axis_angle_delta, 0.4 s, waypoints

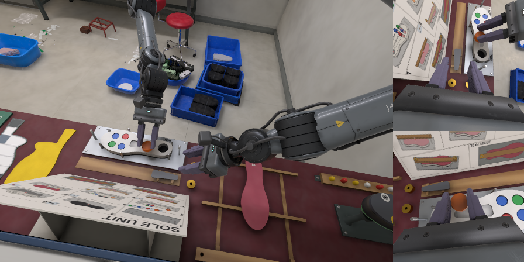R 446 130 89, 54 51 -67, 69 -73 0, 34. L 407 291 166, 43 -54 -72, -78 -62 0, 40. Base. Camera 580 458 646, -44 -39 -81, -76 64 10

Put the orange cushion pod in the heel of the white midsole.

right position: -4.7 1.9 -1.0; rotation: 0.02 -0.07 1.00 2.7; gripper: 0.0
left position: 0.0 0.0 0.0; rotation: 0.96 -0.03 -0.27 0.1
base: 0.0 0.0 0.0
